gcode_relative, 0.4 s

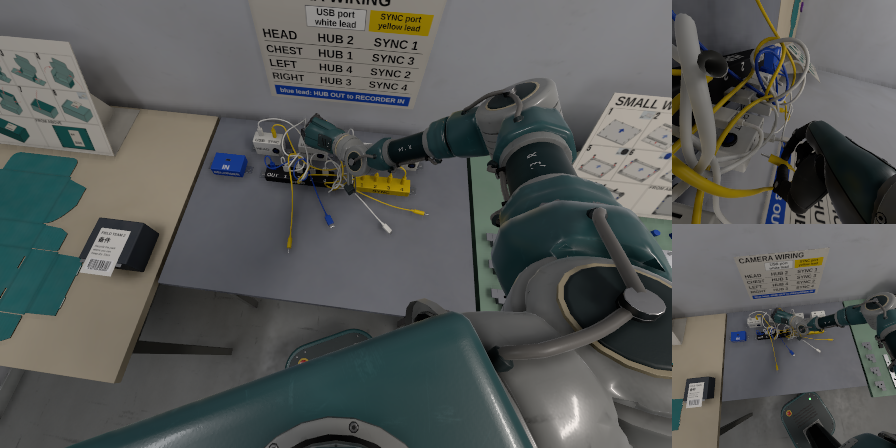R 680 -158 110, 88 -24 -41, 32 94 13, 0, tips 18 36 106, 20 56 109, 7 45 63, -10 43 56, -22 42 51. Base. Head -18 65. Camera 112 -23 742, 39 -13 -91, -31 -95 0

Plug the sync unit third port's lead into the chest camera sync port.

G91 G1 X0.0 Y-0.3 Z-0.9
